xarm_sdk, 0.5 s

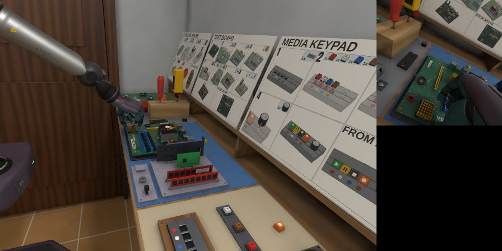R 487 114 47, 6 20 -98, 100 -6 5, 23, tips 15 20 125, 15 73 125, 6 43 74, -10 40 64, -22 39 58. Base. Camera 404 -673 372, 34 86 -38, 94 -34 6
arm.set_servo_cartesian([487.1, 114.1, 47.1, 177.1, -11.7, 87.0])
arm.set_gripper_position(202)
arm.move_thumb(15.1, 20.5, 124.5)
arm.move_index(15.1, 73.3, 125.3)
arm.move_middle(6.4, 43.2, 74.2)
arm.move_ring(-9.8, 40.4, 64.1)
arm.move_little(-21.8, 39.4, 57.8)
base.move(0.0, 0.0, 0.0)

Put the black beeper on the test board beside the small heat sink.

arm.set_servo_cartesian([483.8, 30.6, 53.0, 169.0, -6.2, 75.0])
arm.set_gripper_position(169)
arm.move_thumb(15.1, 22.9, 124.5)
arm.move_index(15.2, 70.7, 125.5)
arm.move_middle(6.4, 43.3, 74.5)
arm.move_ring(-9.8, 40.4, 66.1)
arm.move_little(-21.5, 39.1, 60.1)
